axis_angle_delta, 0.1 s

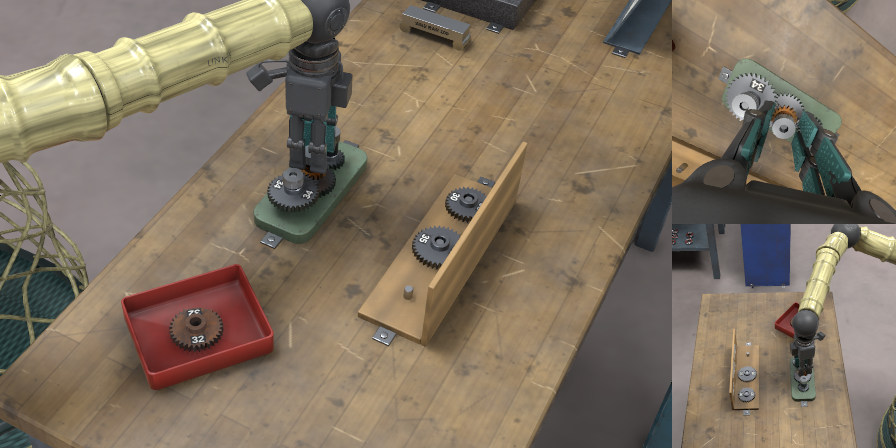R 739 132 85, 0 0 -100, -25 97 0, 35. Base. Camera 1270 -795 1042, -33 61 -72, 87 49 2

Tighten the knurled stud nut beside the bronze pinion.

position: -0.1 0.0 0.1; rotation: 0.72 0.46 0.52 0.2
base: 0.0 0.0 0.0
